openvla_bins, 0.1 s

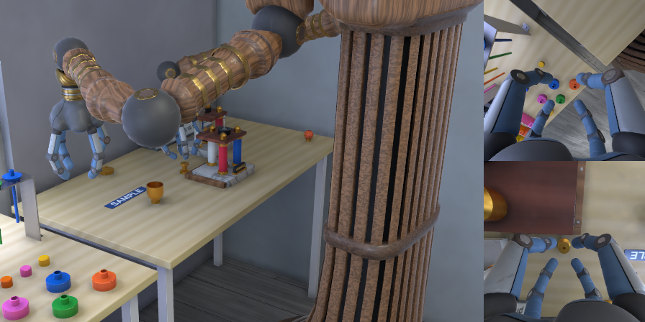R -203 -30 2213, 16 95 26, -96 22 -20, 49, tips 0 -34 178, 34 0 179, 0 34 178, -34 0 179. L -401 15 1575, -2 93 37, 63 -27 72, 69, tips 0 45 179, 44 0 179, 0 -44 179, -44 0 179. Base. Camera 874, 2 -93 -37

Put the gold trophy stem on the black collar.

128 129 128 128 128 128 64 128 128 128 128 128 128 128 128 128 128 128 128 128 128 128 128 128 128 91 128 128 128 128 128 128 128 128 128 128 128 128 128 128 128
